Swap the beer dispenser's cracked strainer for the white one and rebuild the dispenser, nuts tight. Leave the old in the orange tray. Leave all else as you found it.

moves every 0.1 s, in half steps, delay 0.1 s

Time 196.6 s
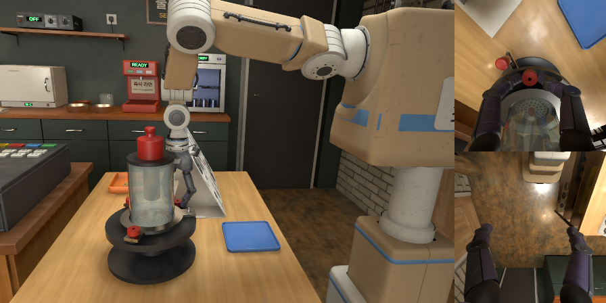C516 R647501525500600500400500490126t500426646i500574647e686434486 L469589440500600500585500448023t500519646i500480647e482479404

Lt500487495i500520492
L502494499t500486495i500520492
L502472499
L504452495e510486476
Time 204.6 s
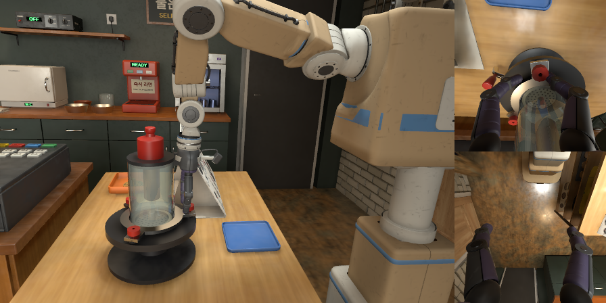C516 R647501525500600500400500490126t500426646i500574647e686434486 L474586431492600497524499403038t500533648i500478646e486473398

L533496433503500493500t500488497
L546494443506500484500t500495498
L541494479506500484500t500502500
L546498492502502489500t500504501i500508498
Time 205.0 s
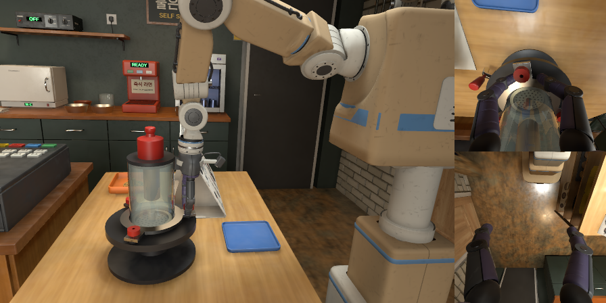C516 R647501525500600500400500490126t500426646i500574647e686434486 L479586423496600500525501403036t500519645i500467648e489469394

L541498496t500504501i500513497e501506494
L506498530499500498500i500515497
L470498565i500513497
L458498551500500503500i500506499
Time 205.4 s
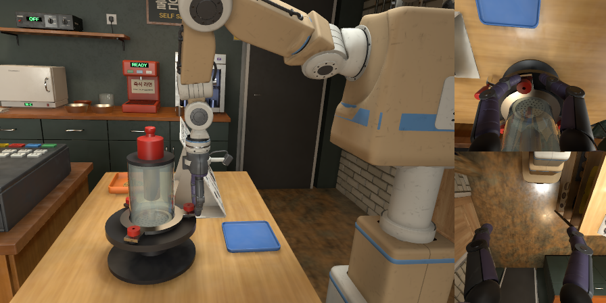C516 R648501525500600500400500490126t500426646i500574647e686434486 L483586427500600500524500403029t500524646i500478646e489470393

L464498518499500508500i500499500
L457498505497500519500i500496501
L460498509496502525500t500488498
L476498512498502518500t500486498i500497501
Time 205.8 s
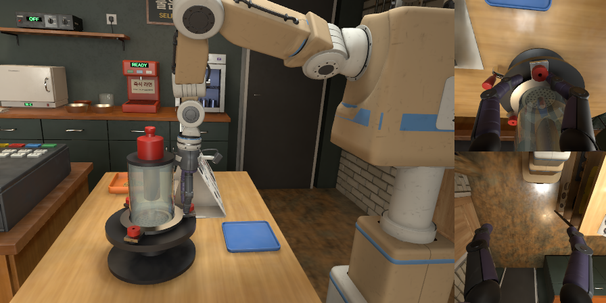C516 R647501525500600500400500490126t500426646i500574647e686434486 L474586431492600497525499403038t500533647i500479646e486473399

Lt500488498
Lt500493499
L504496495t500501500
L505496489t500504501
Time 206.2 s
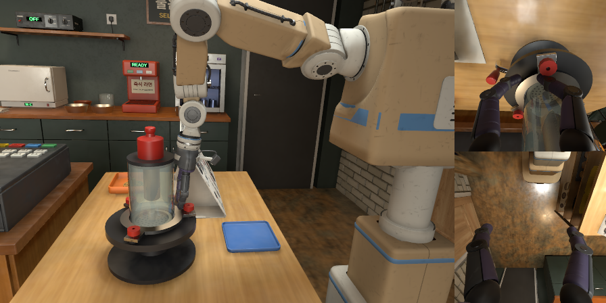C516 R647501525500600500400500490126t500426646i500574647e686434486 L472586432486599497524500403026t500519645i500477646e485473400

L521496453503500493500t500505501
L541496422504500485500t500505501
L545494442505500482500
L539494480506500484500t500501500e512496479
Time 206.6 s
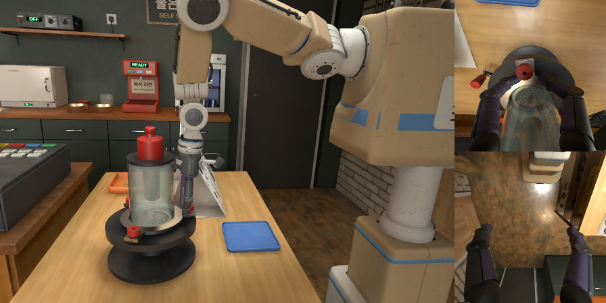C516 R647501525500600500400500490126t500426646i500574647e686434486 L477586423492600499524501403037t500524646i500471648e488469395

L546498492501500487500i500510498
L542498497i500516497
L508498529499500498500i500519497
L470498562i500517497
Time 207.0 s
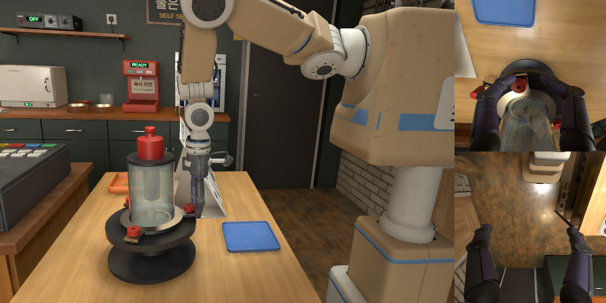C516 R648501525500600500400500490126t500426646i500574647e686434486 L484585423499600500524500403037t500525646i500471647e490469392

L458498551500500503500i500508498
L463498516497500510500i500498500
L460498506497500519500t500494499i500495501
L468498503496502522500t500490498i500494501
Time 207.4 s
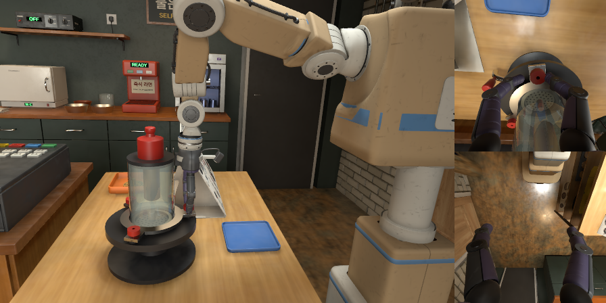C516 R647501525500600500400500490126t500426646i500574647e686434486 L476585430495600498525499403035t500532647i500481645e486472398

L500498468500502510500t500488498i500497501
L533496433504500492500t500490498
L544494445506500484500t500497500
L541494479506500484500t500502500
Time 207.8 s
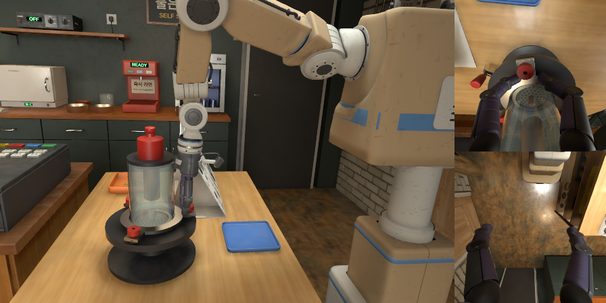C516 R647501525500600500400500490126t500426646i500574647e686434486 L477585423493600498524500403031t500520645i500472647e488469395

L546498492501500487500t500504501e503502490
L544498496i500515498
L509498530i500518497
L472498564i500517496
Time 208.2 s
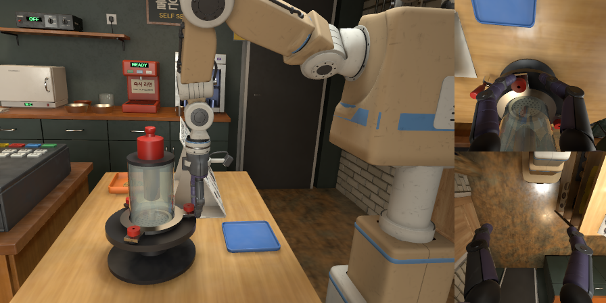C516 R648501525500600500400500490126t500426646i500574647e686434486 L484585423499600500524500403036t500524646i500471648e490468392

L458498549500500503500i500508498
L463498516499500508500i500499500
L460498506498500521500i500495502
L468500503497502524500t500490498
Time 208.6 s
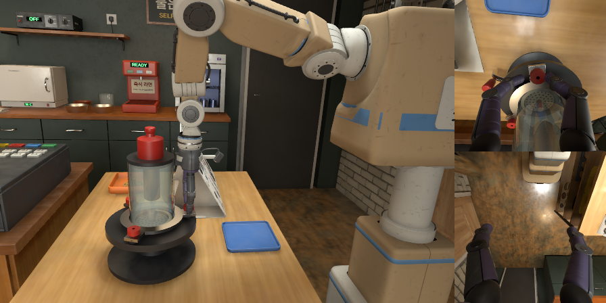C516 R647501525500600500400500490126t500426646i500574647e686434486 L476585430496600498525499403035t500532648i500481645e486472398

L500498468500502510500t500488498
L533496433504500492500t500490498i500498500
L544494445506500484500t500497499
L539494480506500484500t500502500e510496486
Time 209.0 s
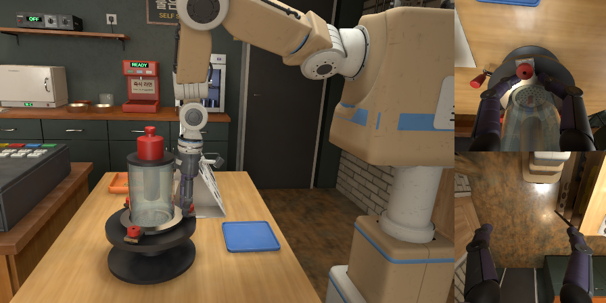C516 R647501525500600500400500490126t500426646i500574647e686434486 L477586423492600499524501403031t500520645i500472648e488469395

L546498492501500487500t500504501i500509498e503504490
L544498496i500515498
L509498530i500518497
L472498564i500518496
